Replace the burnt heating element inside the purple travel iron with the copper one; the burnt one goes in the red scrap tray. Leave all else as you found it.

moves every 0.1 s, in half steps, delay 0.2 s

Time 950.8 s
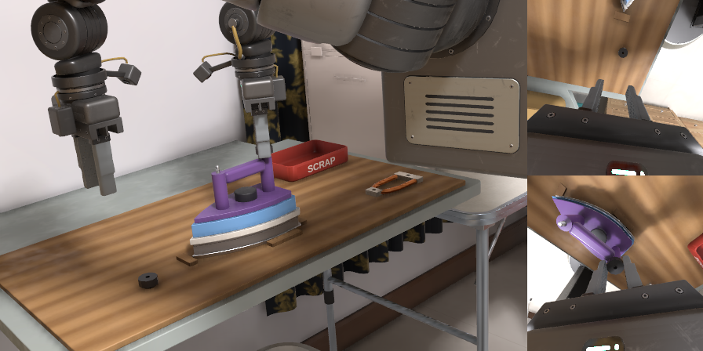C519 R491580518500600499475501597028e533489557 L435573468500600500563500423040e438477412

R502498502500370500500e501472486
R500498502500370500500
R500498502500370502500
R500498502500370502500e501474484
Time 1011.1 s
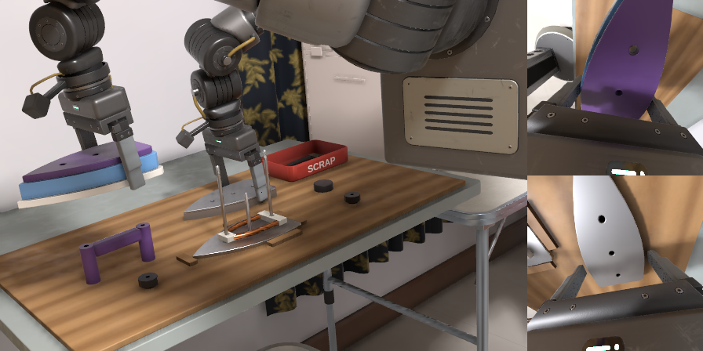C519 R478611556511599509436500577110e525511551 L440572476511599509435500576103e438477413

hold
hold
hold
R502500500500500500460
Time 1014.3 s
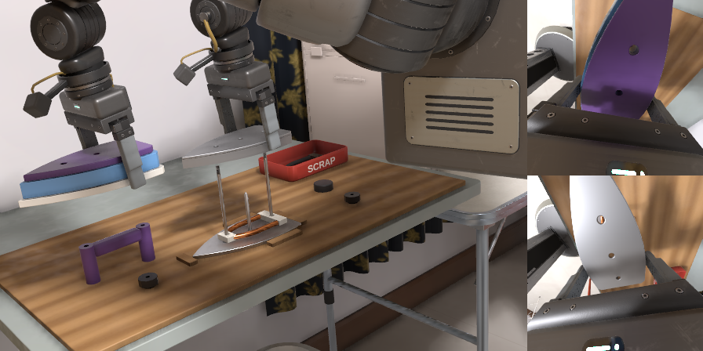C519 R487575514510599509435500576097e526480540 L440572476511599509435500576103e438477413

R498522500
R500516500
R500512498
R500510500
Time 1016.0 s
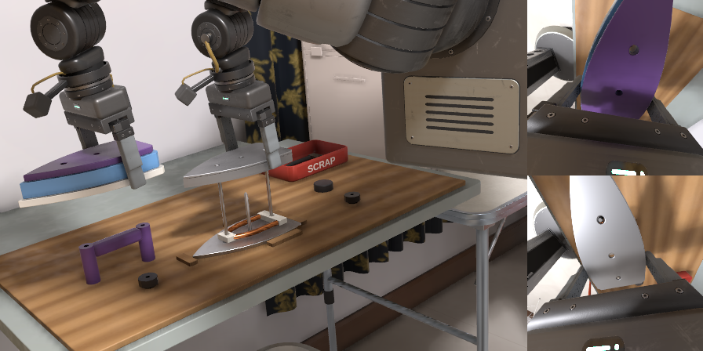C519 R486582514511599509436500577097e524486540 L440572476511599509435500576103e438477413

R500512500
R502510500
R502506500
hold
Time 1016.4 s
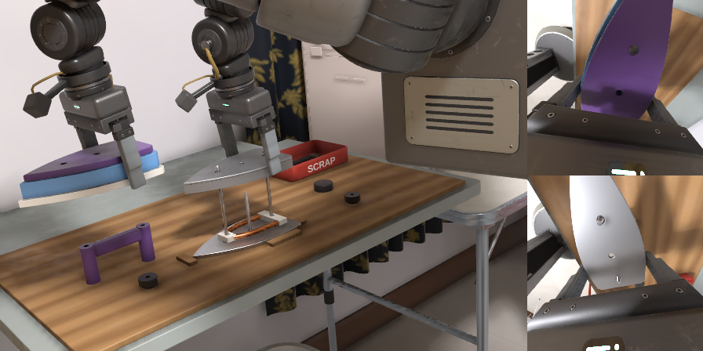C519 R486585514511599509436500577097e523488540 L440572476511599509435500576103e438477413

hold
hold
R500516500
R500534500e491520494
R500554500
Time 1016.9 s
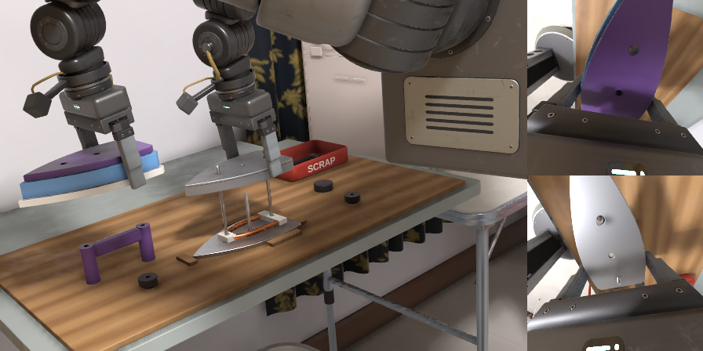C519 R486586514510599509436500577097e523489541 L440572476511599509435500576103e438477413

R500562500
R500566498
R500564500
R500558500
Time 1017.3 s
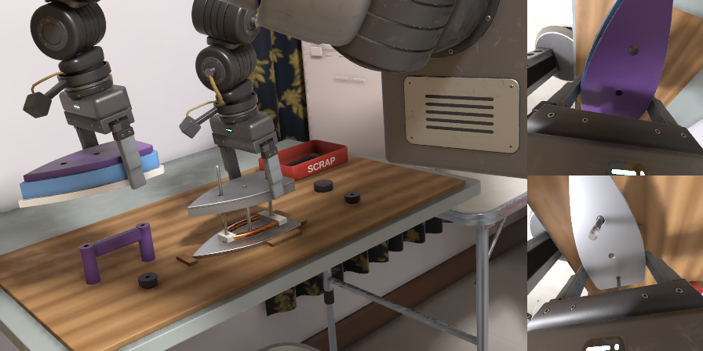C519 R486598514511599509436500577097e521497540 L440572476511599509435500576103e438477413

R502552500
R500538500
R500524498
R500510500
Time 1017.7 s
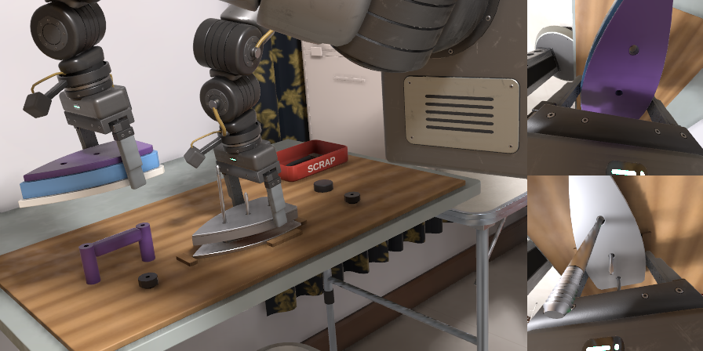C519 R486609514511599509436500577097e519505539 L440572476511599509435500576103e438477413

hold
hold
R502500500500500500513
hold
hold
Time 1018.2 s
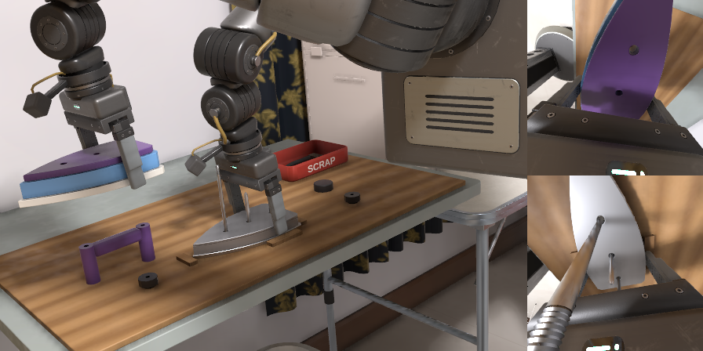C519 R486610514510599509436500577097e519506539 L440572476511599509435500576103e438477413

hold
R500496500
R500480500
R500460500e504466501
R500430498e508440500
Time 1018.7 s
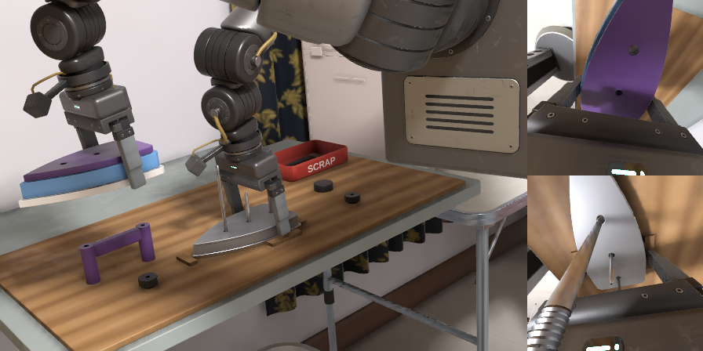C519 R486610514511599509436500577110e519506539 L440572476511599509435500576103e438477413

R500408498
R500392500
R502388502 L504498503
R506390509498500502500 L514500511
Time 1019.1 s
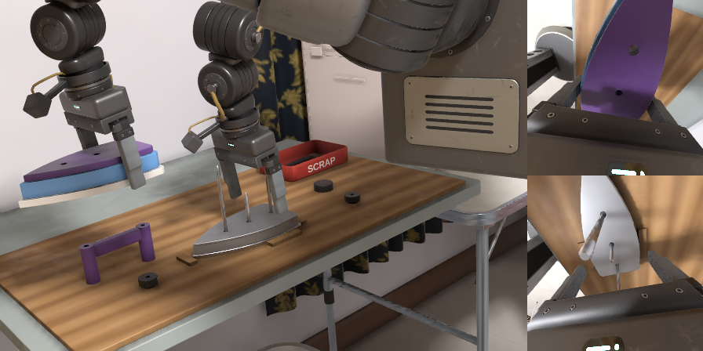C519 R486595514510599509436500577110e522493540 L440572476511599509435500576103e438477413

R517402520495500503500 L530500524
R534436547492500509500e562448571 L551500541
R551476573489500514500e578476603 L569500556500500502500
R560512587487500514500e584504614 L583502567
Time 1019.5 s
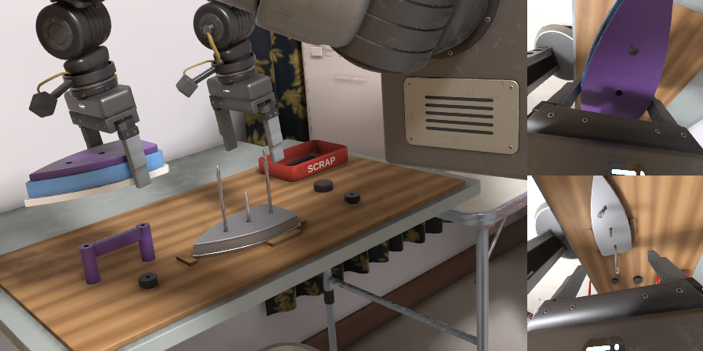C519 R488575516508599507436500577110e530480547 L443572479511599509435500576103e439477417

R562534588490500510500e578520601 L586504572498500502500
R558550581e564534582 L586504570
R555558574e554540568 L585504567
R553566572e548546558 L585504565500500502500
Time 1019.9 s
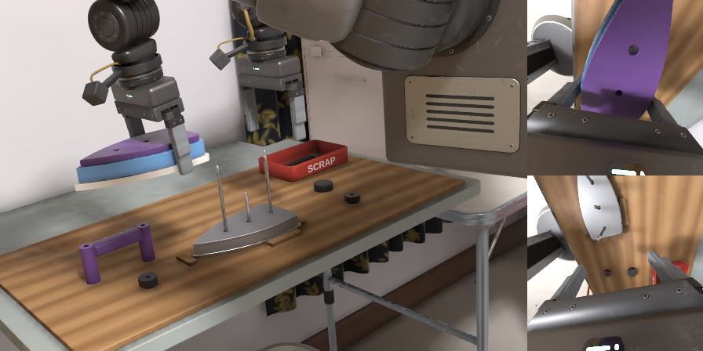C519 R499578533500600500436500576110e545482567 L459573492509599508435500576103e444477432

R553566572e550544555 L583506565
R553564572e550542548 L581506567
R550558567e550538544 L574510559
R539546552e539530532 L560512546
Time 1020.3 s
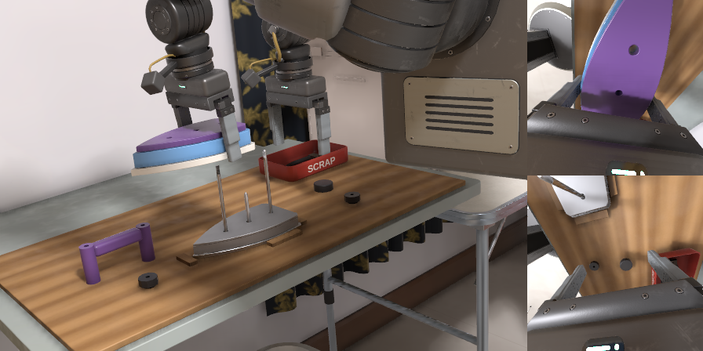C519 R510590547500600500436500576110e555491578 L475574505509599507435500576103e452478448

R526532536 L541510530
R513516519 L519504516
hold
hold
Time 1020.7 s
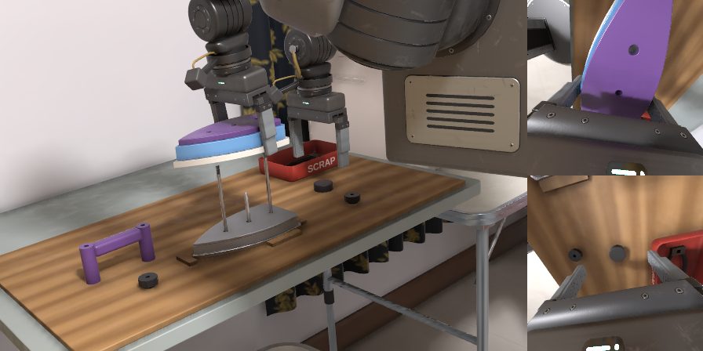C519 R517599557500600500436500576110e561496583 L486576514509599507435500576103e458480457

hold
hold
hold
hold
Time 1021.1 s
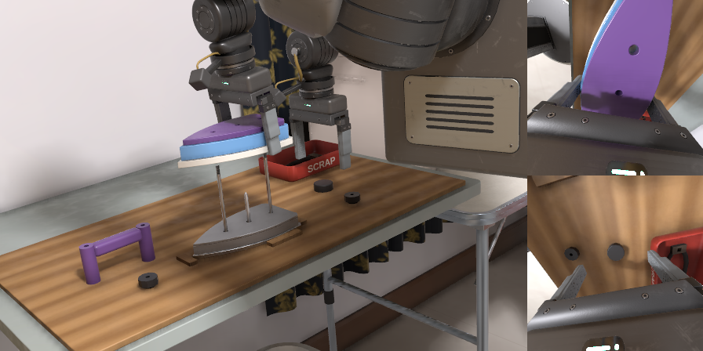C519 R517599557500600500436500576110e561496583 L486576514509599507435500576103e458480457

hold
L500504500
L502510500
L502514500
L500512500
L500510500
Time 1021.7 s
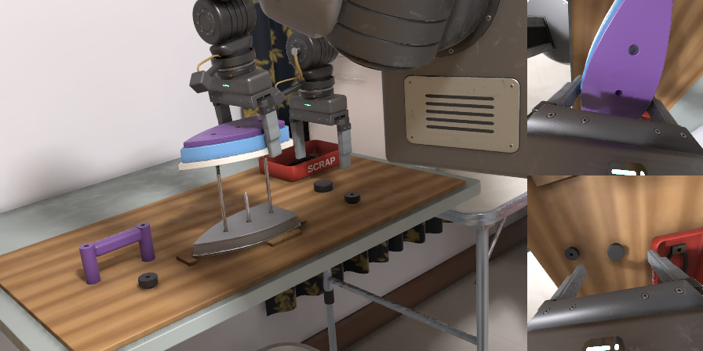C519 R517599557500600500436500576110e561496583 L487578514509599507435500576103e457482458

L500510498
hold
hold
hold
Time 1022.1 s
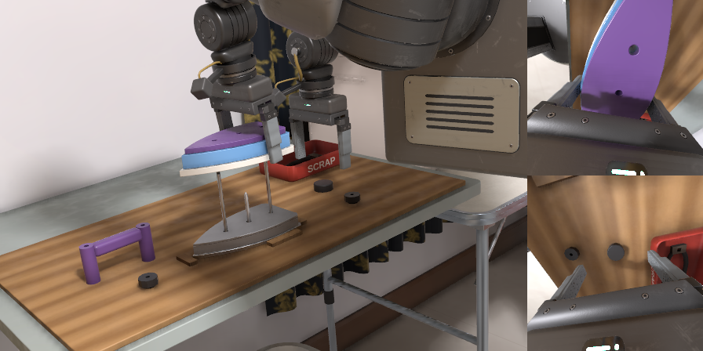C519 R517599557500600500436500576110e561496583 L487580514509599507435500576103e457483458

L500502500
L500506500
L500512500
L500512500
L500512500
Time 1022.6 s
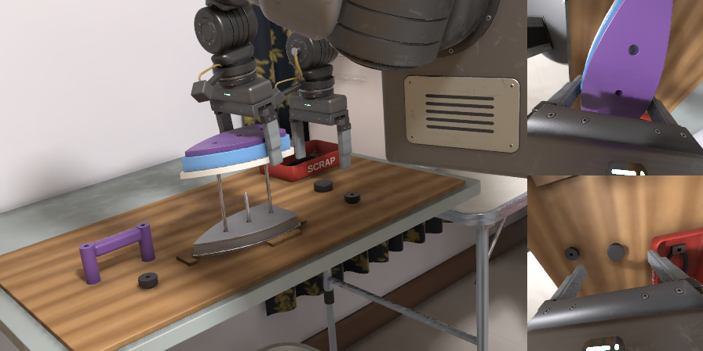C519 R517599557500600500436500576110e561496583 L487581514509599507435500576103e457484459

L500510500
hold
hold
hold
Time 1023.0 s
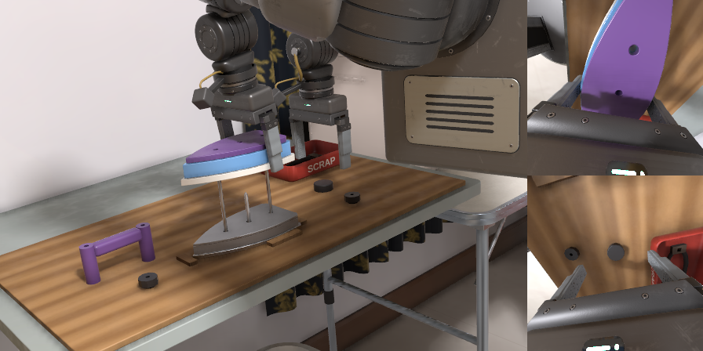C519 R517599557500600500436500576110e561496583 L487584514509599507435500576103e457486459

R498518500500500500460 L500512498
R498538502500498500460 L500524498
R498552502500498500460 L500534500
R498554502500500500460 L500536500
R500544500500500500460e499544506 L500538500
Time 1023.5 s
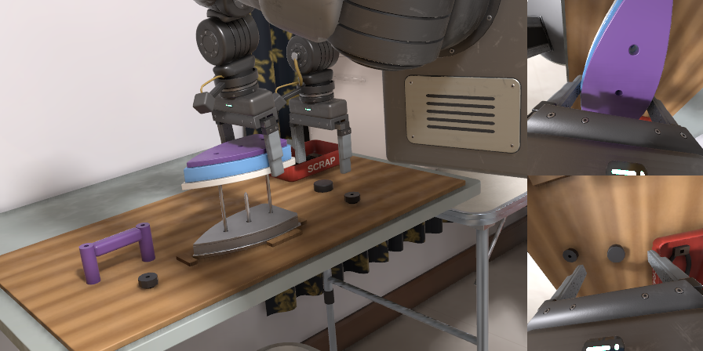C519 R516604557500600500435500576099e559500583 L487587514509599507435500576103e456488460

R500528500e505540507 L500538498
R500512500 L500542500
L500550498
L500554500
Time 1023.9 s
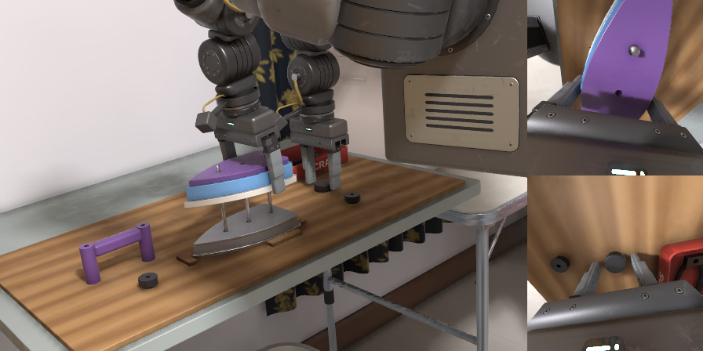C519 R516611557500600500435500576051e559508584 L486594514509599507435500576103e456494462

L500550500
L500540500
L500526498
L500514498
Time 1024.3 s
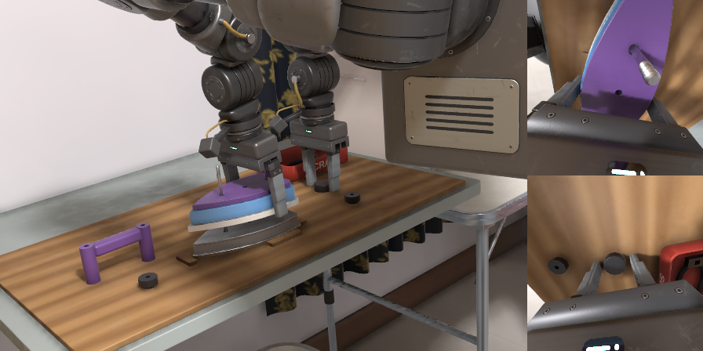C519 R516612558500600500435500576051e559508584 L486605514509599507435500576103e456502464

hold
hold
R500500500500500500460 L500500500500500502510
R500500500500500500460
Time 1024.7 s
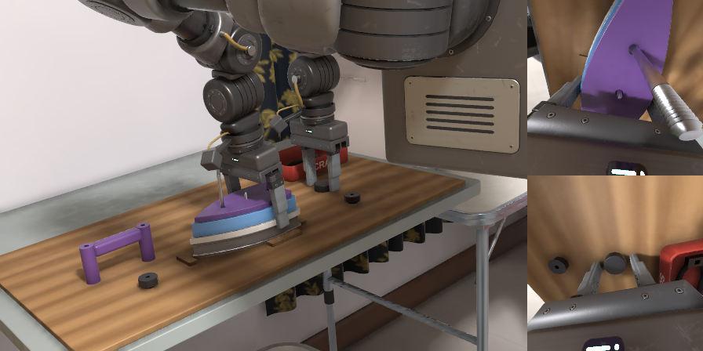C519 R516612557500600500435500576051e559508584 L487607514509599508435500576103e456504464

R500500500500500500460
R500500500500500500490
R500500500500500500490 L498490500
R500500500500500500490 L498472500
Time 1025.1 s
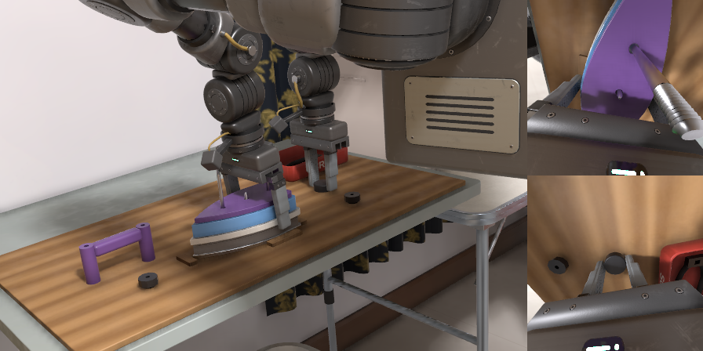C519 R516612558500600500435500576037e559508584 L487607514509599508435500576110e456503464

L500444500e502454492
L502420500e504434489
R500488498 L500398500
R500470498 L500390500
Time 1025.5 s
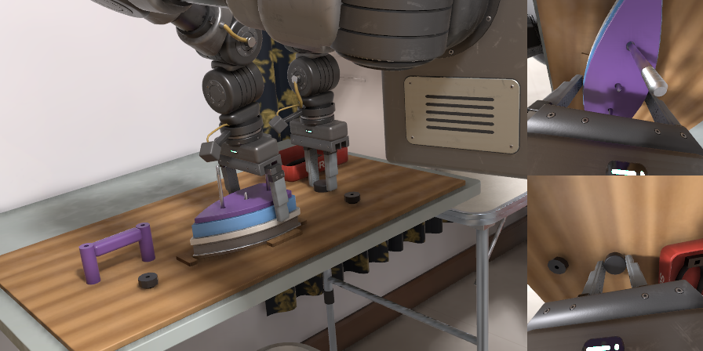C519 R516612558500600500435500576037e559508584 L486600514508599508435500576110e456496462

R492444488 L489394494498500500500
R479424471 L472404484496500501500
R464412452 L444430473495500505500
R455412438e460438464 L416464459494500509500
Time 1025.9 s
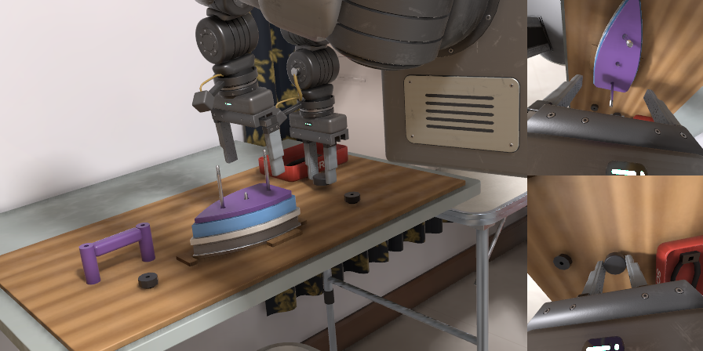C519 R515605556500600500435500576037e559502583 L485580514508599507435500576110e457481457

R450418431e452440454 L399496452492502509500
R447420428e451438448 L393510451492502509500
R447420428 L395520453493500507500
R449422429 L403530455495500505500
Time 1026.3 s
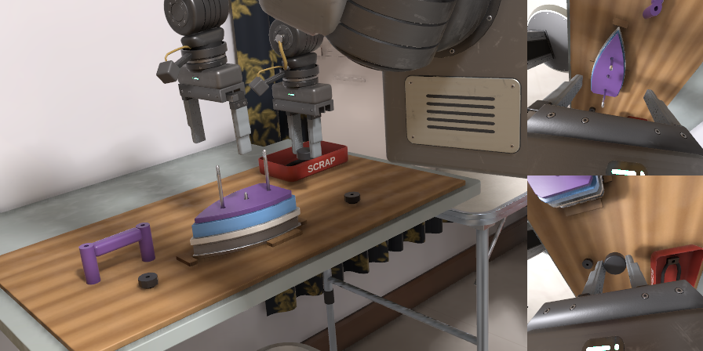C519 R507588544500600500435500576037e550490574 L469573506503600503435500576110e452477448

R444434422 L405542455
R437456416 L408550458500502502500
R432482411 L410554458e462548464
R432500409 L414554461e464552464
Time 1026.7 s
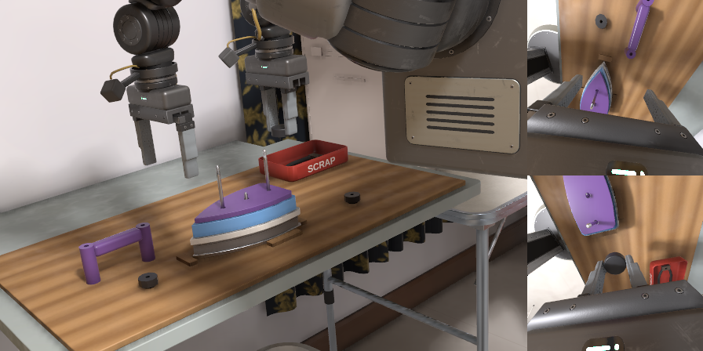C519 R496574530500600500435500576037e540482562 L450580497501600500436500576110e446481441

R442510421 L429548466e468554467
R459512441 L448534476e478542477
R476508465 L470520486e487526485
R491504484 L487508495
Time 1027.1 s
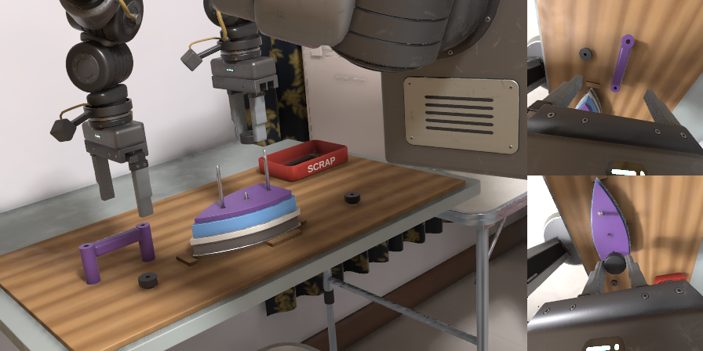C519 R484573513501600500435500576037e529483548 L434590489501600500436500577110e440491435

L498502500
hold
hold
hold
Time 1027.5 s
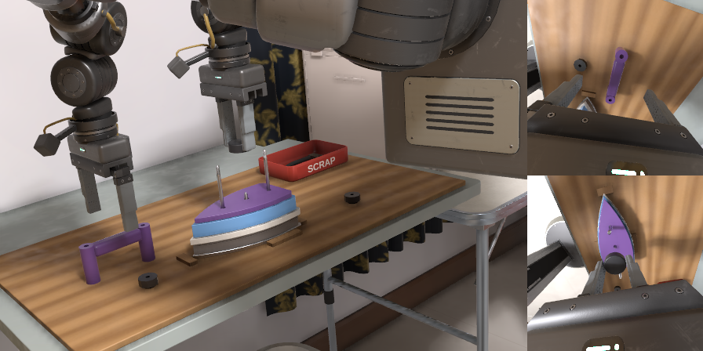C519 R482574510500600500435500576037e527484546 L432592488500600500436500577110e439493434

hold
hold
R500532502
R500564502
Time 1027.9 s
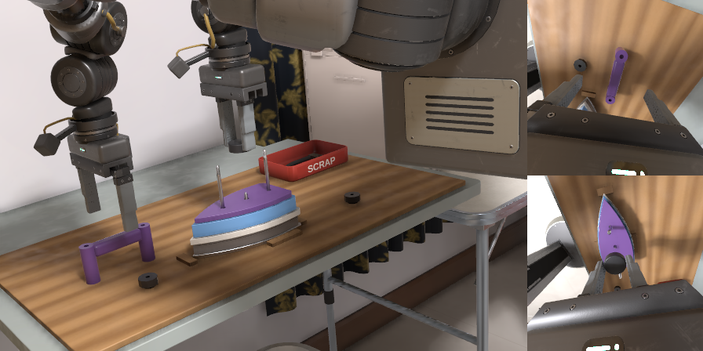C519 R482574510500600500435500576037e527484546 L431592488500600500436500577110e439493434

R502588502
R500580500e487548502
R500556500
R500530500
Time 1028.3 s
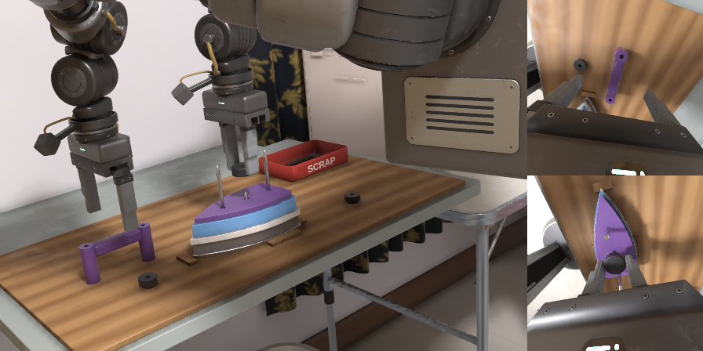C519 R482588510501600500435500576037e525494546 L431592488500600500436500577110e439493434

R500514500
R502512498
R500508500
R500504500
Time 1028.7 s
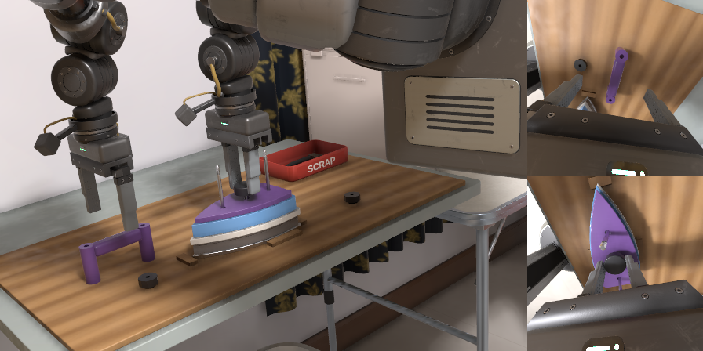C519 R482593510500600500435500576037e524497546 L432592488500600500436500577110e439493434

hold
hold
R502504500 L500518500500500500460
R500508500 L500538502500500500460
R500514500 L500552500500500500460
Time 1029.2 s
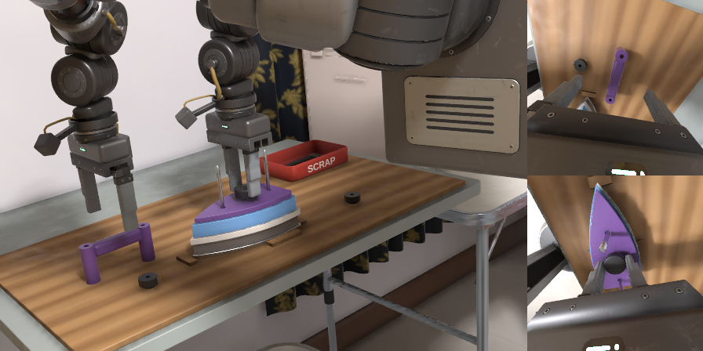C519 R482594510500600500435500576037e524497546 L432592488500600500436500577110e439493434

R500516500 L500554502500500500460
R502518500 L500542500500500500460
R502524500 L500530500
R502528500 L498514502
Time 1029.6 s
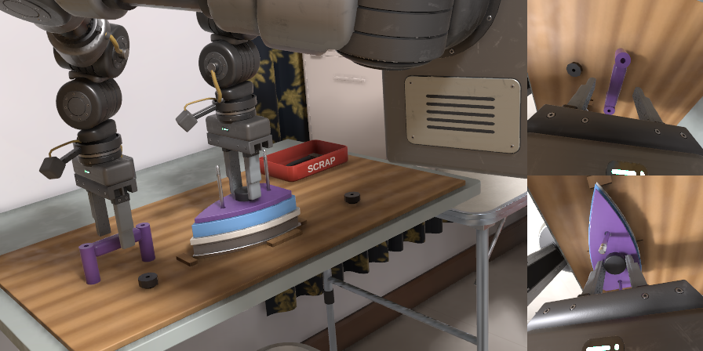C519 R482595510500600500435499576037e523498546 L432602488500600500436500577053e439500436

R502530500
R502530500
hold
hold
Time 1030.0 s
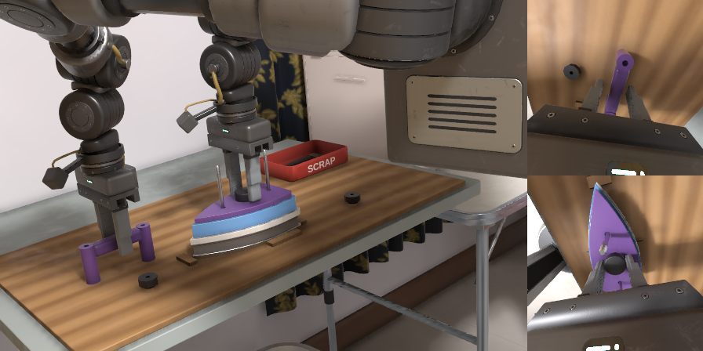C519 R482596510499600501435499576037e523499546 L432604488500600500436500577042e439501436

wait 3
L497502504
L495504503
hold
hold
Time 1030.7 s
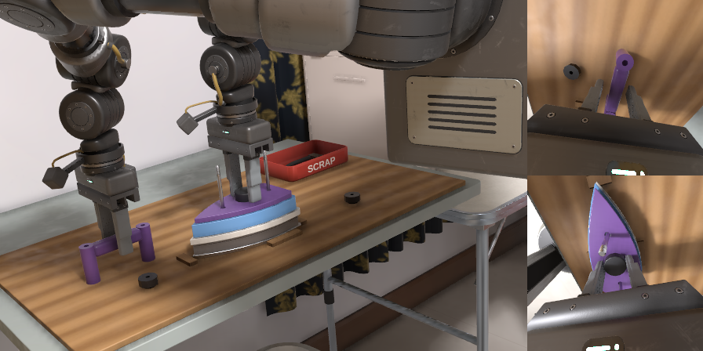C519 R482596510499600500435499576037e523499546 L432604488500600500436500577042e439501437

hold
R502514500
R502506500
R502500500
R502496500
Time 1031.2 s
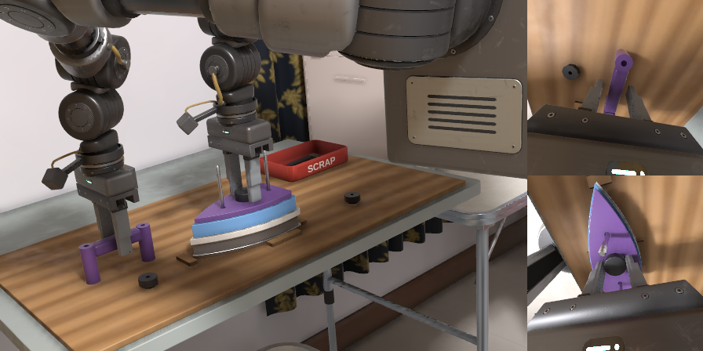C519 R482596510500600500435499576037e523499546 L431604488500600500436500577042e439502437

R502494500
hold
hold
R502494500500500500515 L502498500500500500460
L502500500500500500460
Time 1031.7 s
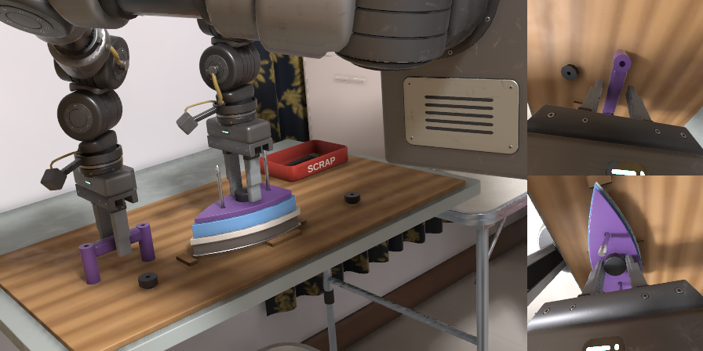C519 R482596510500600500435500576037e523499546 L431604488500600500436500577042e439501437

L502500500500500500460
L500500500500500500467
L500500500
hold
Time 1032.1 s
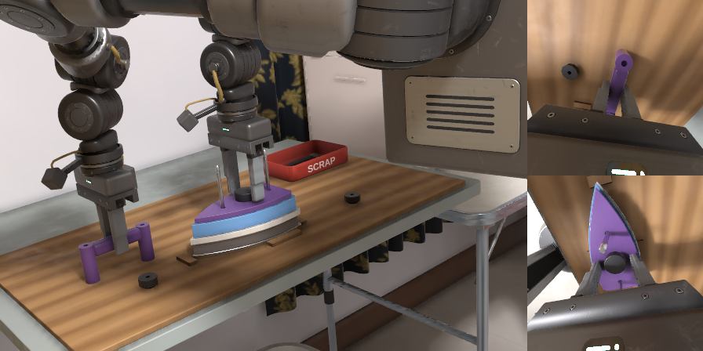C519 R482595510500600500435500576052e524498546 L431604488500600500436500577020e439502437

R500490500
R500472500
R500446500
R500420500 L500500500
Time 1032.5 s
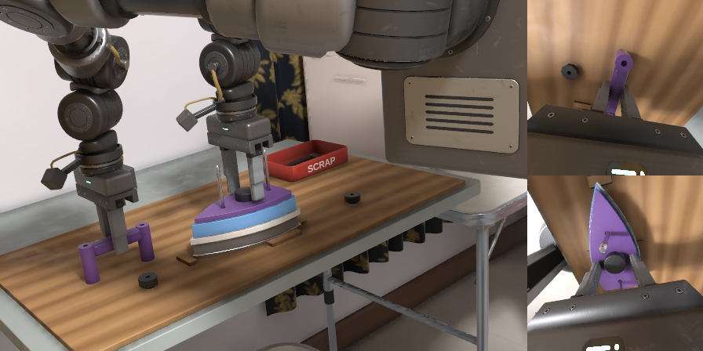C519 R482593510500600500435500576052e524497546 L431604488500600500436500577020e439501437

R509408504500488500500e522428502 L500488500
R524414513500466500500 L500468500
R544438525500436500500 L506438503
R561468534500412500500 L515412505
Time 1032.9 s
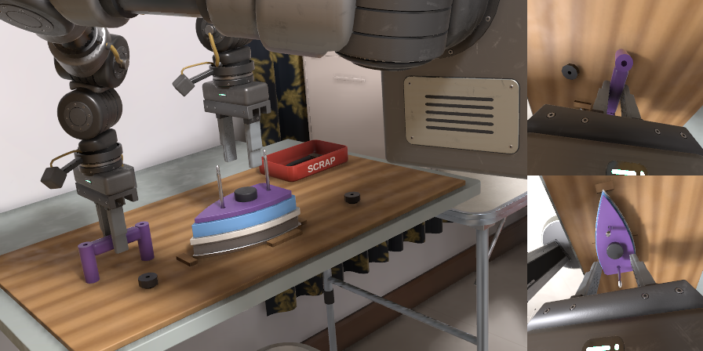C519 R483577511500600500428499570052e528485547 L431602488500600500436500577020e439500436

R570492540500396498500 L526394511
R572500540500392498500e548470544 L538388515
R572502540500392498500e549472542 L553394522
R572506540500392500500e551478542 L566404527
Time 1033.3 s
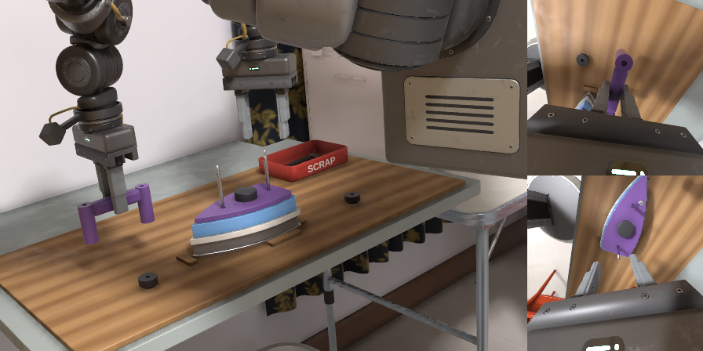C519 R496573518500600500401500512052e537477556 L436583490500600500436500577020e441487434

R572522540500392500500e547494544 L579422532
R572542540500392500500e538512544 L592442540500498500500
R568562540500396498500e528532544 L601464544
R564576537500400498500e522546545 L607484547
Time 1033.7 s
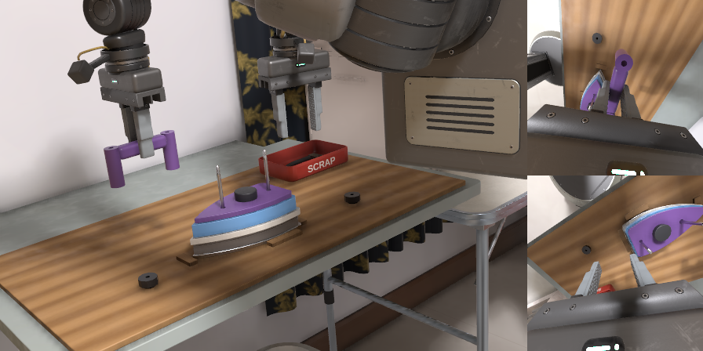C519 R510577526499600500419500442052e546476565 L450567497500600500436500577020e447477438

R562584537500402500500e520556543 L611500546
R561580534500408500500 L607510545
R552568528500422500500 L592514538
R539552522500440500500 L572512530
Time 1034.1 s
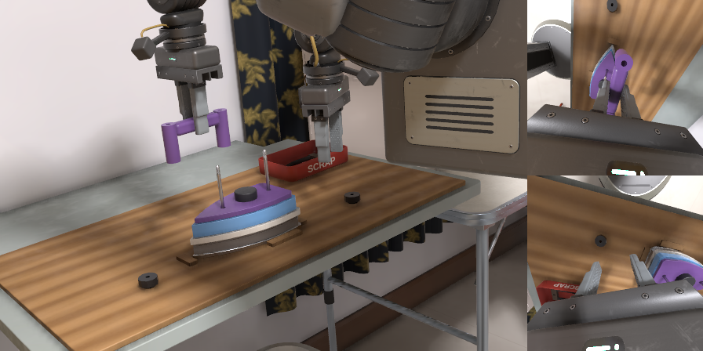C519 R522592534500600500471500404052e551485573 L471565506500600500435500576020e454475450

R522530512500462500500e516534521 L543508519
R511512504
L504502501
hold
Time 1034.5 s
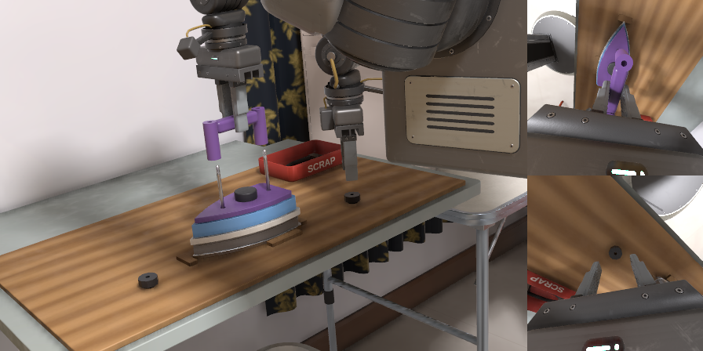C519 R528600537500600500501500400052e554493578 L481567510500600500435500576020e459477457

R498500500500500500500
hold
hold
hold
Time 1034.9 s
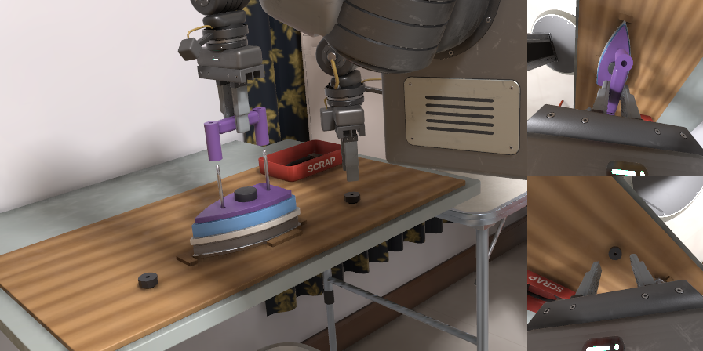C519 R528600537500600500501500400052e554493578 L482567510500600500435500576020e459477457

hold
L500498498
hold
L502498498
hold
L500498498
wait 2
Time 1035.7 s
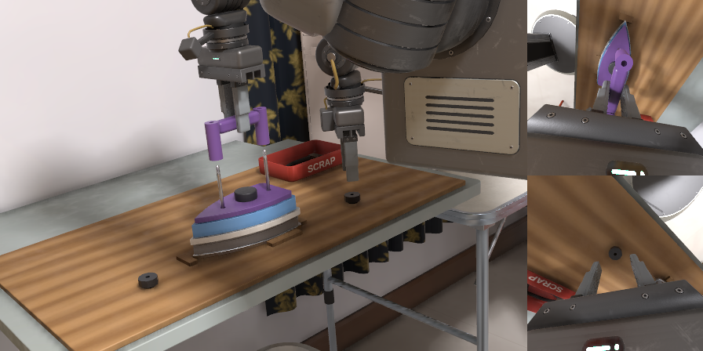C519 R528600537500600500501500400052e554493578 L482567510500600500435500576020e459477456

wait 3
L500506500
L502510500
L502514500
L502512500
L500512500
